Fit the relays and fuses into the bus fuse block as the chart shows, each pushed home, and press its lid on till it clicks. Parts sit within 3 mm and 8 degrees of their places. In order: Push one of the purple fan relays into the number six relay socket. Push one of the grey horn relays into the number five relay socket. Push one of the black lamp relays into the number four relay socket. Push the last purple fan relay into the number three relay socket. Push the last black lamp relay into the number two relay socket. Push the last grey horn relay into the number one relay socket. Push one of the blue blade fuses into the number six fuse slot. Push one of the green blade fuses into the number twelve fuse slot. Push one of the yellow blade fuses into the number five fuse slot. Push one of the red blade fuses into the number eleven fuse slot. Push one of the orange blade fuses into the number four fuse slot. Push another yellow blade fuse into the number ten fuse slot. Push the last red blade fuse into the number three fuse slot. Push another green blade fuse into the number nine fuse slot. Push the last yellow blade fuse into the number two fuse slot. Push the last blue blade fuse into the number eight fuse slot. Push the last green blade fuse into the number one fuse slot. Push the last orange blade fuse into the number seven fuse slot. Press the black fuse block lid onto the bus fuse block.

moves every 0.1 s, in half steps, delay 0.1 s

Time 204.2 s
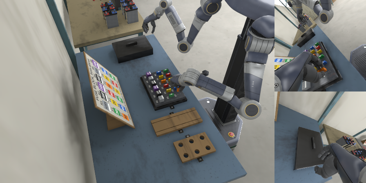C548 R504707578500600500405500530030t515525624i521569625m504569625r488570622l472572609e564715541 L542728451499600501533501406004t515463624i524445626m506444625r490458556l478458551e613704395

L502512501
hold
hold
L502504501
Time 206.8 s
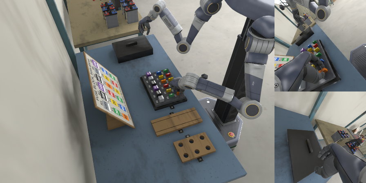C548 R493708578500600500418500558030t515524624i521569625m504569625r488570622l472572609e560713537 L543730452499600502534502406011t514467624i524441626m506440625r490458556l478458551e613704395

R463508499502532501500 L509432455t501501500r500501506l500501504
R463506499502532501500 L515452429r500500504l501502504
R463508499500534500500 L518474411r500500503l501501504e533478472
R461508499500534500500 L518484403r500500502l501501504e537480473
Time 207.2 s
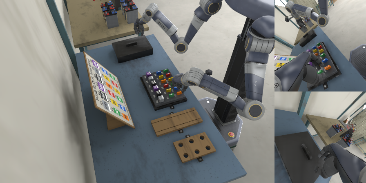C548 R484710577500600500435500576030t515524624i521569625m504569625r488570622l472572609e554709535 L545717440499600502534502406017t515469624i524437626m506437625r490460562l478461556e616699389

R461508499502532501500 L516486403r500500502e533480479
R460508501502532501500 L516486403r500500502e529480479
R462512501500532500500 L518486403r500500502l500500501e525478478
R466520501500530500500 L518486403r500500502e521476479
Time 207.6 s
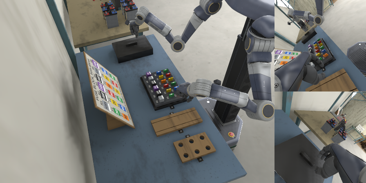C548 R475711577500600500457500590030t515524624i521569625m504569625r488570622l472572609e547704533 L548714418499600502534502406017t515469624i523437626m506437625r490460564l479461559e623695384

R471528500499524502500 L517486409e516476480
R481536501499514502500 L515490427e511478483
R491538502 L511494449e511474483
R497524503 L505496475e508480488
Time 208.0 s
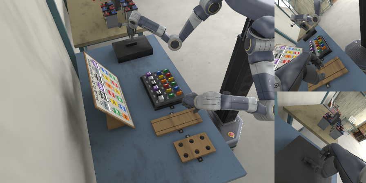C548 R469718577500600500471500596030t515524624i521569625m504569625r488570622l472572609e545702533 L551711400499600502534502406017t515469624i523437626m506437625r490460566l479461560e627690380

L502500492
R502504501 L502502501
hold
hold
